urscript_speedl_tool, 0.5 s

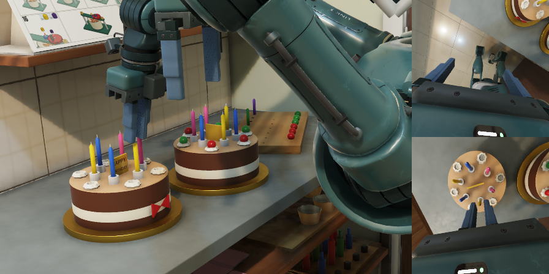R -137 264 1009, -17 98 13, 60 0 80, 17. L -22 139 787, 0 100 0, 39 0 92, 110. Base. Camera 427, -2 27 96, 100 6 0

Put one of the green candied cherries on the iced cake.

speedl(in_tool([0.051, 0.181, -0.088, 0.00, 0.00, 0.00]), a=5) # right
rq_move(214) # right
speedl(in_tool([0.000, 0.000, 0.000, 0.00, 0.00, 0.00]), a=5) # left
rq_move(0) # left
set_base([0.000, 0.000, 0.000])
